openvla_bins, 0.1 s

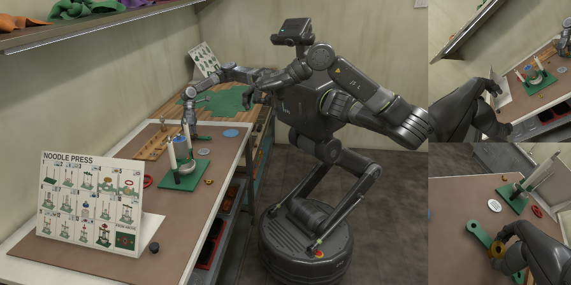R -105 -36 1556, 10 87 48, -5 49 -87, 31, tips 15 22 124, 24 68 126, 6 69 125, -10 41 57, -21 41 52. L 142 -102 888, -19 82 53, 95 29 -11, 66, tips 15 -6 124, 24 -87 125, 7 -88 125, -10 -41 66, -21 -39 60. Base. Camera 736, -10 -87 -48

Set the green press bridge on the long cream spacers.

123 121 116 129 139 133 44 128 128 128 128 127 128 128 127 129 128 128 128 128 128 127 128 128 128 128 128 128 176 128 128 128 128 128 128 128 128 128 128 128 128 128 128 128 128 128 128
